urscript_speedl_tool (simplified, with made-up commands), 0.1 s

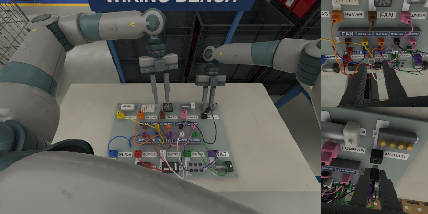R 239 566 354, 1 80 -60, 100 0 1, 19. L 4 425 309, 8 88 -46, 98 0 17, 33. Base. Head 19 57. Camera 644, 0 84 54, 100 0 0

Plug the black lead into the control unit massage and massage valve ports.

right: speedl(in_tool([0.000, 0.000, 0.000, 0.00, 0.00, 0.00]), a=5)
right: rq_move(255)
left: speedl(in_tool([0.000, 0.000, 0.000, 0.00, 0.00, 0.00]), a=5)
left: rq_move(190)
set_base([0.000, 0.000, 0.00])
set_head([0.00, 0.00])
